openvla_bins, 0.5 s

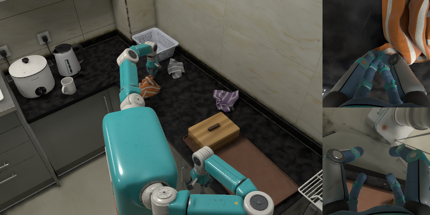R 165 355 1317, -2 73 68, -20 -67 72, 60, tips 0 -37 123, 37 0 123, 0 36 123, -36 0 123. L -55 -227 2001, 6 72 69, -15 69 -71, 0, tips 0 7 125, 6 0 127, 0 1 124, -7 0 125. Base. Camera 1259, -7 -72 -69

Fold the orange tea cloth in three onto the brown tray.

128 128 128 128 128 128 122 128 128 128 128 128 128 128 128 128 128 128 128 127 115 96 128 128 128 0 128 128 128 128 128 128 128 128 128 128 128 128 128 128 128
